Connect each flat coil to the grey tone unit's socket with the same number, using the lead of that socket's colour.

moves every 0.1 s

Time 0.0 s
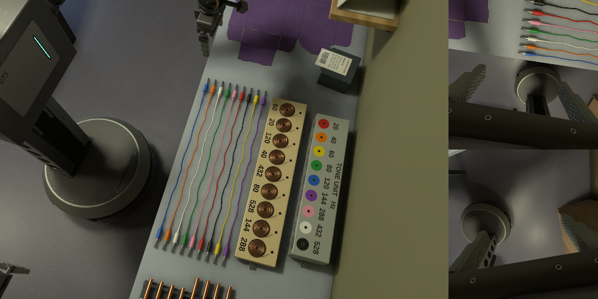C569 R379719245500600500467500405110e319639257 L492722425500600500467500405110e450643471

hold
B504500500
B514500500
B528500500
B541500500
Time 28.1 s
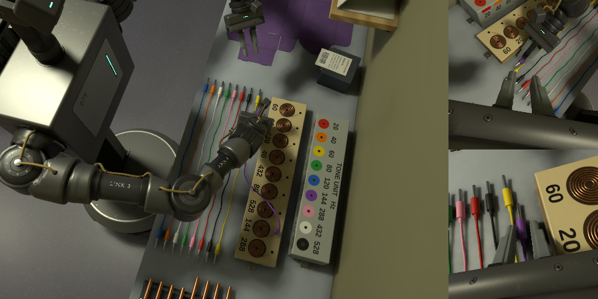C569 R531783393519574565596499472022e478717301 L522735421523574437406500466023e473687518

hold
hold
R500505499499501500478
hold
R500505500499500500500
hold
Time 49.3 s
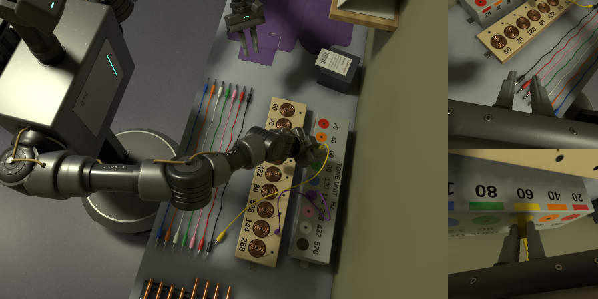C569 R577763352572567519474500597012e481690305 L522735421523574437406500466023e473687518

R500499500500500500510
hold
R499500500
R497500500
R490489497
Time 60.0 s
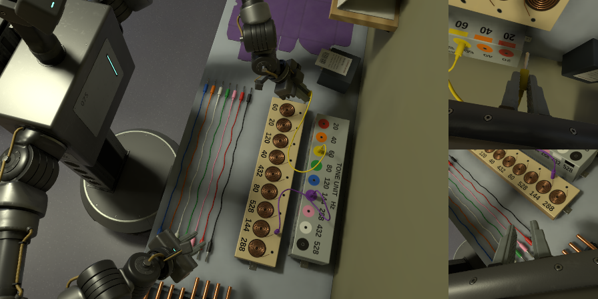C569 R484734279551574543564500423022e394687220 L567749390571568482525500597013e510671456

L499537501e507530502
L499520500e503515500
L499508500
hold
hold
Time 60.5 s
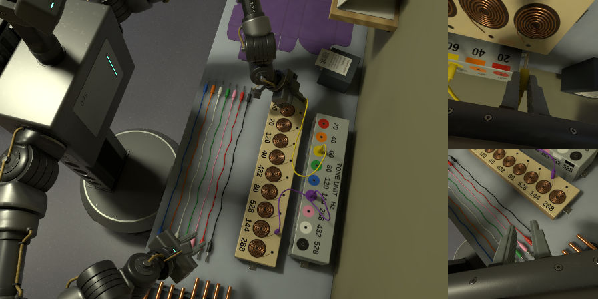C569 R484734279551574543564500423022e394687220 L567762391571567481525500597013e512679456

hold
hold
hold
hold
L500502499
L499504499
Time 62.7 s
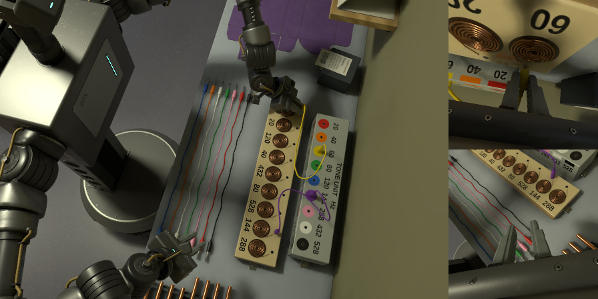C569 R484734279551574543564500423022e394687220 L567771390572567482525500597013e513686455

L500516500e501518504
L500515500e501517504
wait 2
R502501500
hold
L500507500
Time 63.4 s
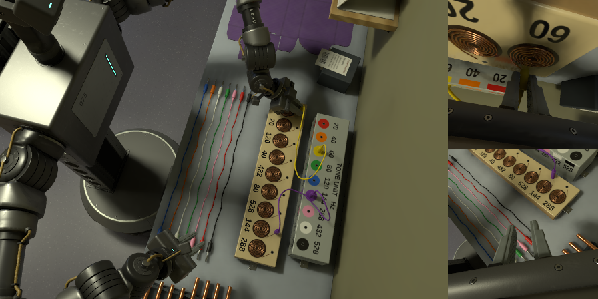C569 R483734279552574543564500423022e394687220 L567773390572567482525500597013e513690457

L500501500
L500498500
L500497500
hold
hold
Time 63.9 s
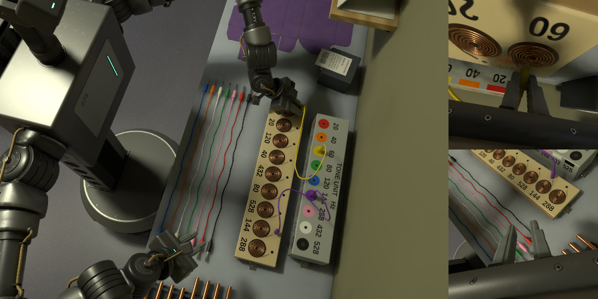C569 R484734279551574543564500423022e394687220 L567773390571568481525500597013e513690457

hold
L499498500500500500510
hold
L499500500
L498500501500500500500
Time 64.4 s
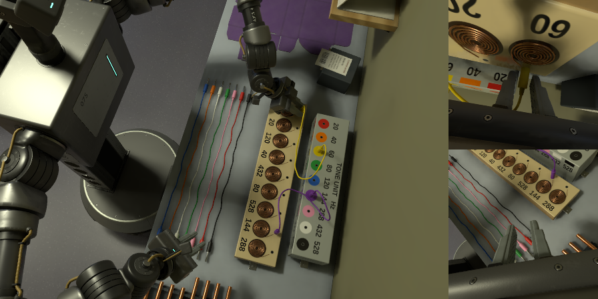C569 R484734279551574543564500423022e394687220 L567772390571568481525500597023e513689457

L491489503
L482473505
L478456505
L478446506499499501500e491458507
L479444509495493505500
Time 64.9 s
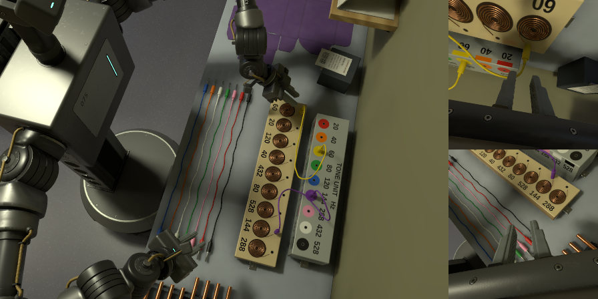C569 R484734279551574543564500423022e394687220 L558754393571568481524502597023e511678461

L480450512490487510500
L481461514486482513500
L483474514484480515500
L484483514484480516500
L485486513484480516500
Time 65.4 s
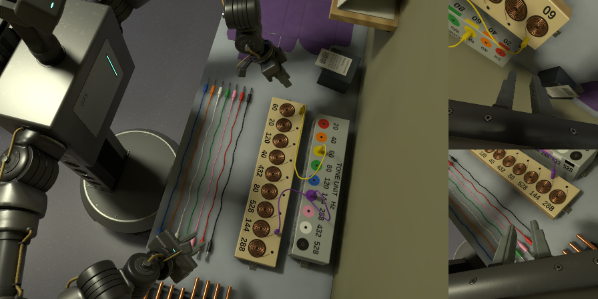C569 R484734279551574543564500423022e394687220 L550738399559579483491528596023e505665468

L485488512484480515500e490491519
L484490512484480515500e490495521
L485491512483480515500e489498522
L485493512483480516500
L486494512484480515500
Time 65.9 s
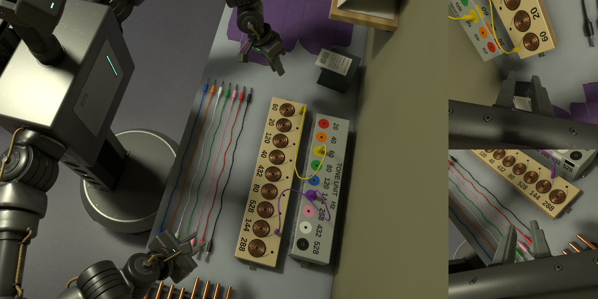C569 R484734279551574543564500423022e394687220 L542734405544587476450545574023e500663479

L485495511484481515500
L485496511484481515500
L485497511484480515500
L485498511484480515500
L486499510484482514500
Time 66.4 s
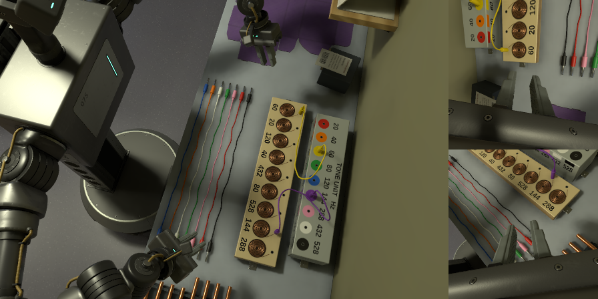C569 R484734279551574543564500423022e394687220 L535732410532588466421545542023e494668491

L492499506490488510500
L497500503496495504500
hold
L500500499
hold
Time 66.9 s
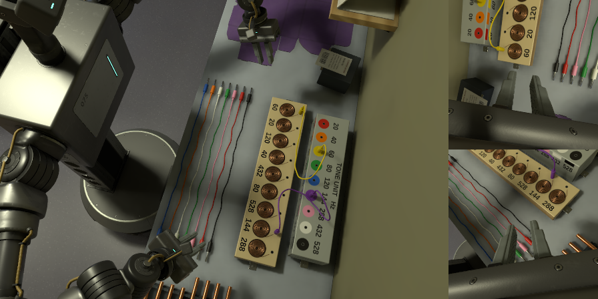C569 R484735279551574543564500423022e394687220 L533732412529588462414541529023e492670496

B500500495
B500500481
R499500499 L500500499 B500500463
B500500451
B500500449
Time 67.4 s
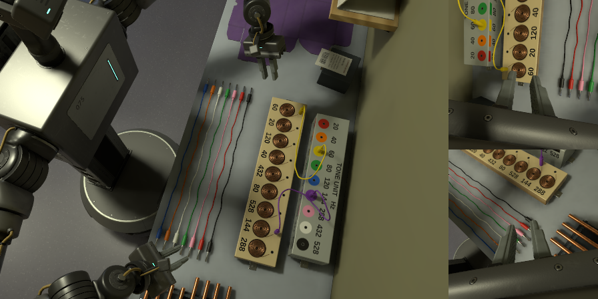C569 R471735268556574537555500416022e378687220 L536732394524588458418541539023e502670485

R499500499 B500500459
B500500476
R501499503
R502499503 L501501503
hold
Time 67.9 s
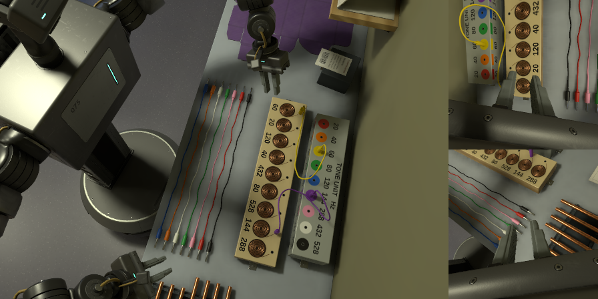C569 R464734264558574533550500413022e365687221 L536732386521588457420541544023e511670475

hold
hold
hold
hold
L490507478499499503500
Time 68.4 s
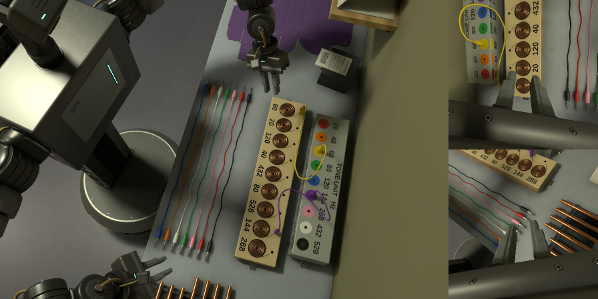C569 R464734263558574533550500413022e365687221 L536732385521588457420541544023e511670475

L480514454499497507500
L474518439499497508500
L473517438499497508500e519499441
L473517440498496508500e515500441
L473517442498496509500e512503441
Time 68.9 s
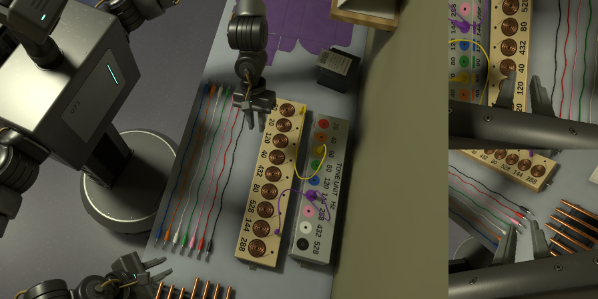C569 R464734263558574533550500413022e365687221 L523741356512589456413530538023e520670450

L474517442498497509500
L474517441499497509500
L473517440499497508500
L473516440498496508500
L473516441498496508500e495515444
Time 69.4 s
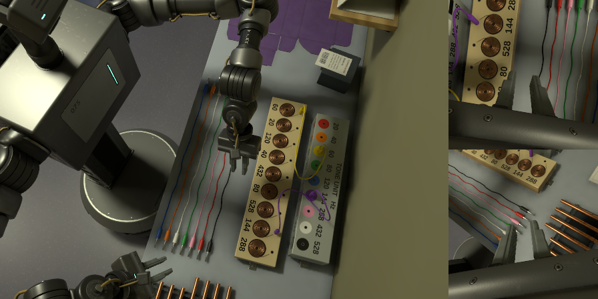C569 R464734263558574533550500413022e365687221 L510749326501589455407517532023e522676420

L474517442498496508500e491514445
L474517442498497508500
L475517441498497508500
L475520441498497508500
L477523443498497507500
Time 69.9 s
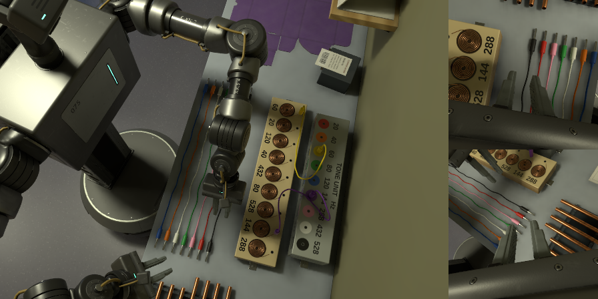C569 R464734263558574533550500413022e365687221 L498758300492588453404505527023e515685392

L480529446499498505500e475525451
L484532452499498503500e473524455
L490523469
hold
L502501500499500500500
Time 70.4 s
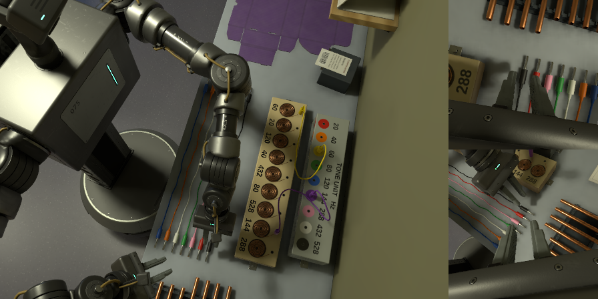C569 R464735263558574533550500413022e365687221 L490769280488587452403500524023e505695374

hold
L501500501
L499506498497500501500
L497516497490501502500
L497523498486501503500
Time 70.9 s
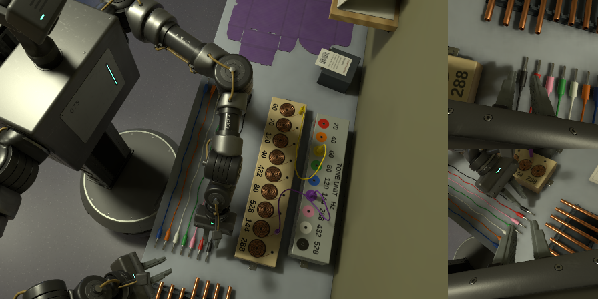C569 R464734263558574533550500413022e365687221 L490773280486582445403500525023e507699377

L497524499486501503500
L498520498490501503500
L497516498494500502500
L499513499
L499512500499500500500
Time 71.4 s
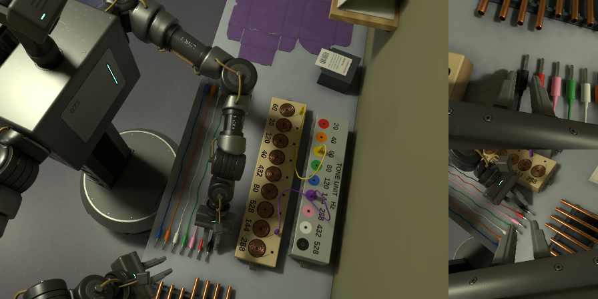C569 R464734263558574533550500413022e365687221 L489782279483574435403500525023e510713384

L500510501
L500505500
hold
hold
hold
L500502500500500500478
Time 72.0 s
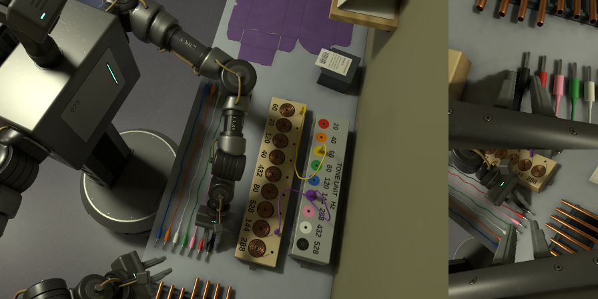C569 R464734263558574533550500413022e365687221 L489784279483574435403500526022e510714384

hold
hold
hold
L500499500
L501484500501501499500e502484497
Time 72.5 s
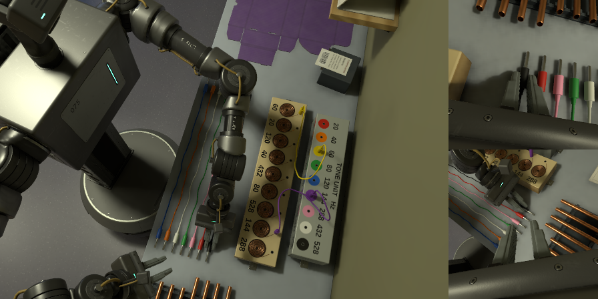C569 R464734263558574533550500413022e365687221 L489783279483574435403500526012e510714384

L503465501502502497500e504469497
L509454505504507492500e504456498
L515456509506512487500e501449495
L520464511508515483500
L523471512508517480500
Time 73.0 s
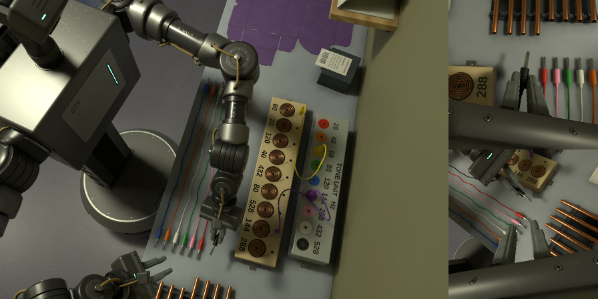C569 R464734263558574533550500413022e365687221 L496764283488582444411516543012e510694382

L523477512509518479500
L524478512509518479500
L524479512509517479500
L524480513509517479500
L524480512509518479500
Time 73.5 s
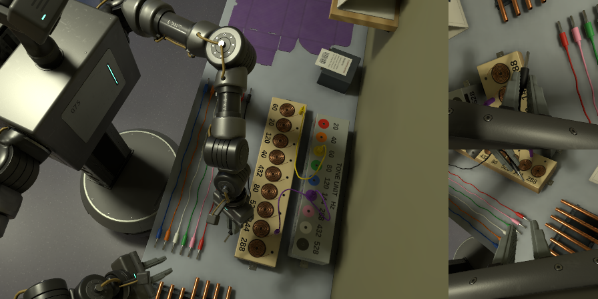C569 R464734263558574533550500413022e365687221 L506754288503590458435534568012e504675378

L525480512509518479500
L524481512509517479500
L524482511509517479500
L524482511509518479500e484474496
L525483511509518479500
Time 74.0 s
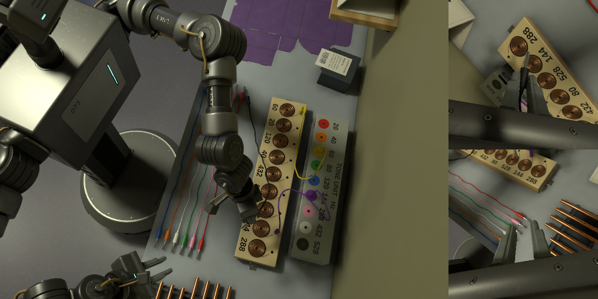C569 R464734263558574533550500413022e365687221 L519745294524591468474538588012e497661375

L525483511508517479500
L525484510508517479500e495489502
L525485510509517479500e499493505
L525486510509518479500e503496507
L524486510509518479500e507499509
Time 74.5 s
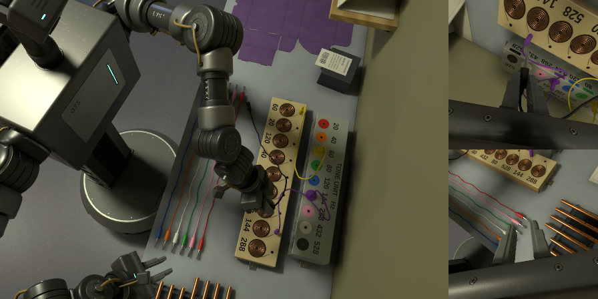C569 R464734263558574533550500413022e365687221 L533736299549582469519525595012e494655377

L524488510508518479500e508498511
L524494510508517479500e511503511
L523505509508516480500e512508509
L518525507506512485500e514520503
L511544504504508491500e517535499
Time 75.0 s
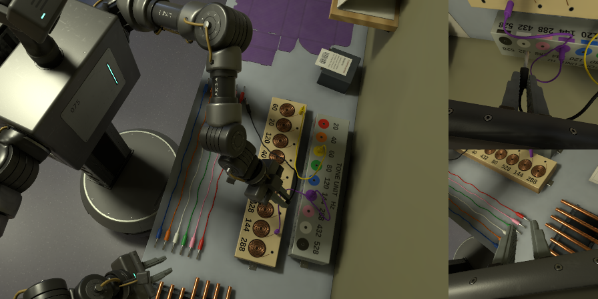C569 R464734263558574533550500413022e365687221 L543737303563569464546504589012e500658381

L505555502502504496500e517544496
L502554500e514545495
L500543500e512540498
L499528500
L500513501
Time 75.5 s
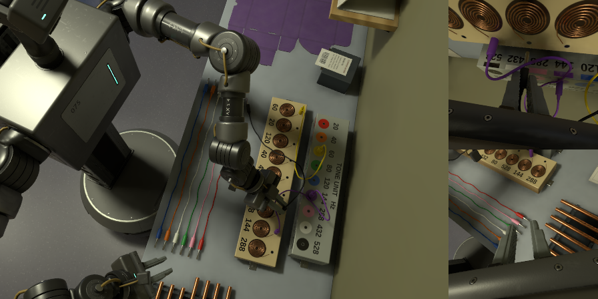C569 R464734263558574533550500413022e365687221 L544761303564567463549500587012e507678380

hold
L499500500
hold
hold
hold
L499501500
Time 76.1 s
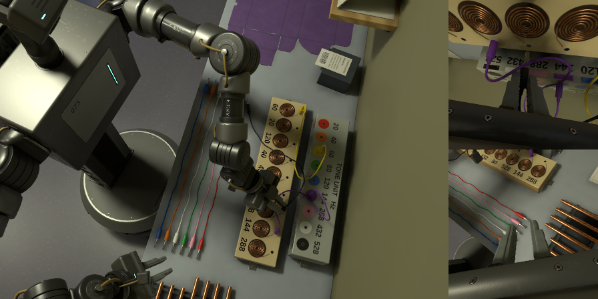C569 R464734263558574533550500413022e365687221 L544762303564567463549500587012e507679379

L498504500500500499500
L499507500
L500509500
L500511500
L500513501
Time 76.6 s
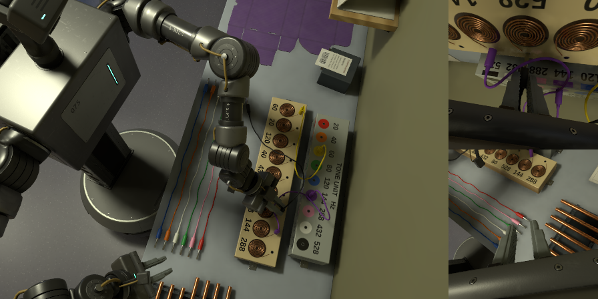C569 R464734263558574533550500413022e365687221 L543766303565567463549500587012e507681379

L500515500
L500514500e503515500
L500511500
L500506500501500501500
hold
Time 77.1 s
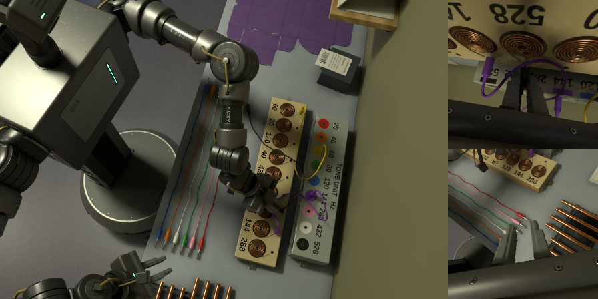C569 R464734264558574533550500413022e365687221 L543769303565566463549500587012e507686378

hold
hold
L500513500
L501520500
L501519500
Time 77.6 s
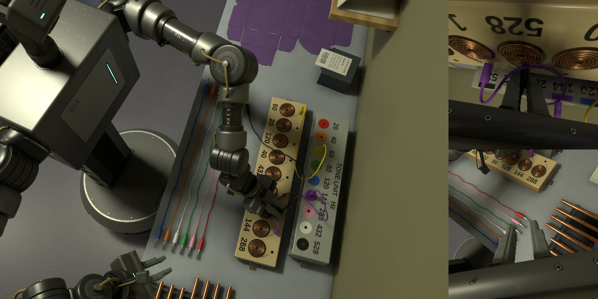C569 R464734264558574533550500413022e365687221 L544772303566566463549499587012e507688378

hold
hold
hold
L500514500
L500516500
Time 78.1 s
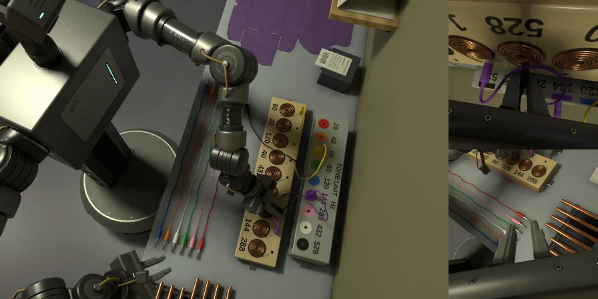C569 R464734264558574533550500413022e365687221 L544772303566565463549500587012e507688378

hold
L500515500
L500508500
L500500501
L500499501
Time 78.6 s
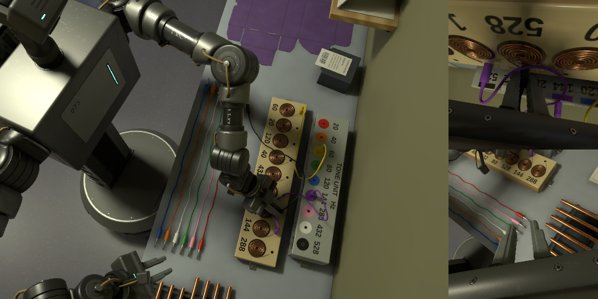C569 R464734263558574533550500413022e365687221 L544772303566566463549499587012e507688378

hold
L499498501500500500500
hold
hold
hold
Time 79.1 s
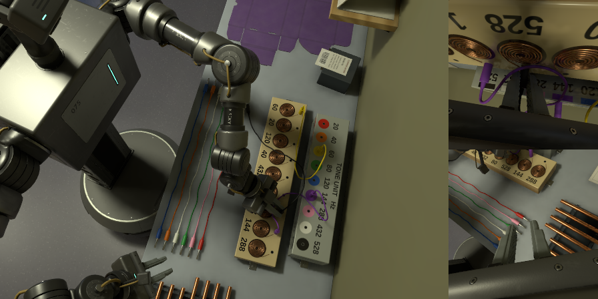C569 R464734263558574533550500413022e365687221 L544772303565566463550500587012e508687378

L499499501500500500510
L499500501
hold
L499499501
L492488504
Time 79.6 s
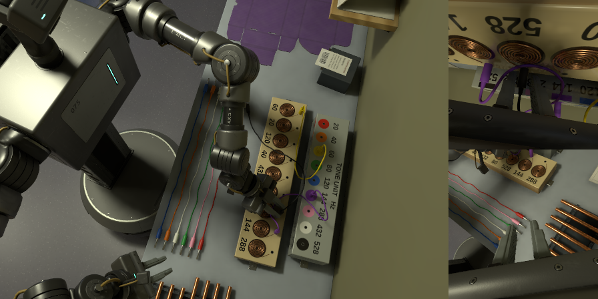C569 R464734263558574533550500413022e365687221 L543771304565567463549499587022e508687379

L485474508
L481459511
L481451512500499501500e497460510
L484447519497495505500e498455517
L488449527493489510500
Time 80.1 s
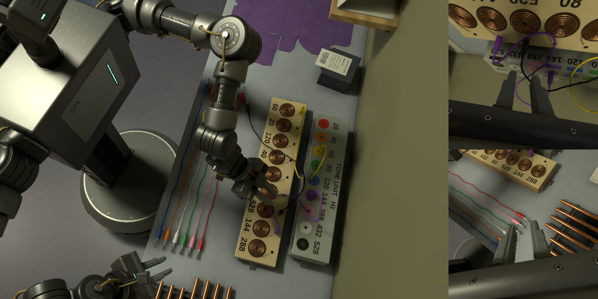C569 R464734263558574533550500413022e365687221 L535750311564568464546504589022e507671384

L492460533490484514500
L495472536489482517500
L496482537488481518500
L497487536488481518500
L497489536488480518500
